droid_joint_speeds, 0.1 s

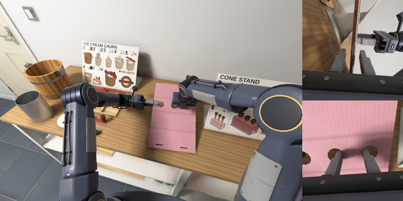R joints -27 36 -7 91 -34 41 40, 568 -72 905, 41 1 -91, 1 -100 0, 42. L joints 9 60 -4 73 71 86 111, 574 59 895, 1 -100 0, -41 0 91, 28. Torso joints 420. Base. Head 9 45. Camera 54 13 1437, 70 11 -70, 15 -99 0

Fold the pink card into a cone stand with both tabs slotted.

[0.00, 0.00, 0.00, 0.00, 0.00, 0.00, 0.00, 0.67, 0.00, 0.00, 0.00, 0.00, 0.00, 0.00, 0.00, 1.00, 0.000, 0.000, 0.000, 0.00, 0.00, 0.00]
